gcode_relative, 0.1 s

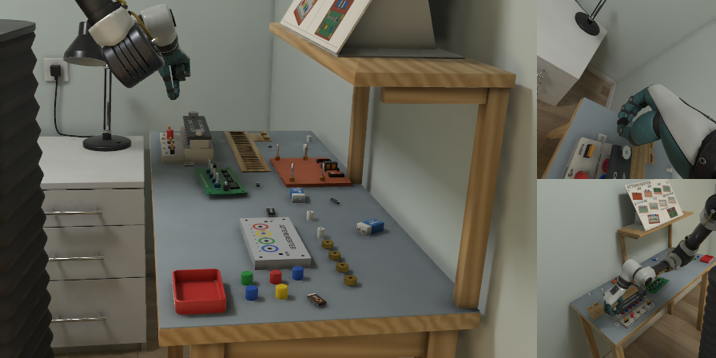R 411 -399 117, 3 -16 -99, 100 -1 3, 8, tips 15 34 124, 24 57 125, 6 57 125, -10 42 56, -22 42 51. Base. Camera -1392 -639 474, 95 -1 -31, 0 -100 4

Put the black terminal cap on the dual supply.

G91 G1 X-15.0 Y1.6 Z-5.1 A1.1 B1.0 C7.0 S0.0
